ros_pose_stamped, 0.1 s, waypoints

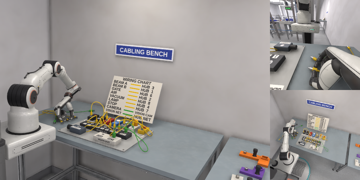R 547 160 -3, -12 -50 -86, -97 23 1, 1, tips 26 49 154, 26 80 156, 9 61 95, -14 57 85, -30 57 77. Base. Camera -791 -1126 671, 85 47 -22, 50 -87 6
pose: {position: {x: 0.5471, y: 0.1604, z: -0.0025}, orientation: {x: 0.597, y: -0.757, z: 0.162, w: 0.210}}
gripper: {position: 0.0005}
thumb: {thumb_x: 0.0258, thumb_y: 0.0488, thumb_z: 0.1538}
index: {index_x: 0.0264, index_y: 0.0803, index_z: 0.1562}
middle: {middle_x: 0.0090, middle_y: 0.0610, middle_z: 0.0954}
ring: {ring_x: -0.0135, ring_y: 0.0572, ring_z: 0.0852}
little: {little_x: -0.0300, little_y: 0.0572, little_z: 0.0768}
base: {forward: 0.0000, left: 0.0000, turn_left: 0.000}

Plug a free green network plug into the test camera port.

pose: {position: {x: 0.5454, y: 0.1599, z: -0.0006}, orientation: {x: 0.597, y: -0.757, z: 0.160, w: 0.212}}
gripper: {position: 0.0000}
thumb: {thumb_x: 0.0255, thumb_y: 0.0541, thumb_z: 0.1525}
index: {index_x: 0.0271, index_y: 0.0753, index_z: 0.1540}
middle: {middle_x: 0.0090, middle_y: 0.0620, middle_z: 0.0907}
ring: {ring_x: -0.0145, ring_y: 0.0584, ring_z: 0.0805}
little: {little_x: -0.0301, little_y: 0.0585, little_z: 0.0733}
base: {forward: -0.0008, left: -0.0007, turn_left: 0.000}
